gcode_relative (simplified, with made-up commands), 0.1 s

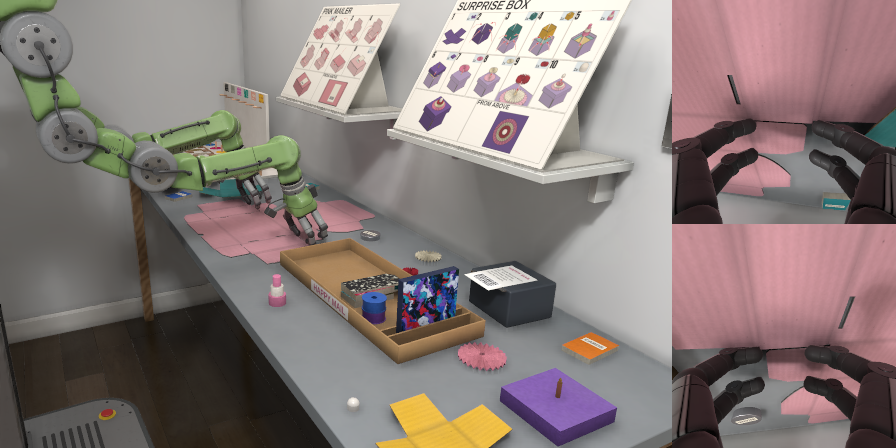R 656 -171 7, 34 11 -93, -4 99 10, 40, tips 18 -28 130, 18 28 130, -18 28 130, -18 -29 131. L 650 151 16, 34 -11 -93, 4 99 -10, 57, tips 19 36 137, 18 -37 137, -18 -37 137, -18 37 137. Base. Camera -4 -1423 533, 48 81 -33, 86 -50 1

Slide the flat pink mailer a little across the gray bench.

T1 G91 G1 X-11.6 Y0.3 Z0.1 A0.0 B0.0 C0.0 S42.2
T1 M100 (thumb) -0.1 -0.6 1.4
T2 G91 G1 X-12.3 Y-0.9 Z-0.7 A0.0 B0.0 C0.0 S58.6
